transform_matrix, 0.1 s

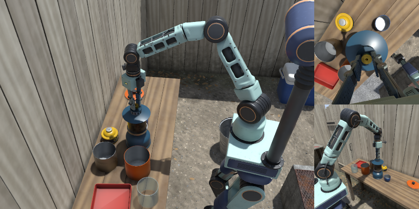R 557 0 280, 0 0 -100, -42 -91 0, 26. Base. Camera 147 981 1236, 22 -71 -67, -96 -29 -1
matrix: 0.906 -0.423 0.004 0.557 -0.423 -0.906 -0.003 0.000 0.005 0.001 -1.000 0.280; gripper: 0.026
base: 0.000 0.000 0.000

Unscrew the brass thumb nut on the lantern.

matrix: 0.996 -0.092 0.005 0.557 -0.092 -0.996 -0.001 0.000 0.005 0.001 -1.000 0.280; gripper: 0.018
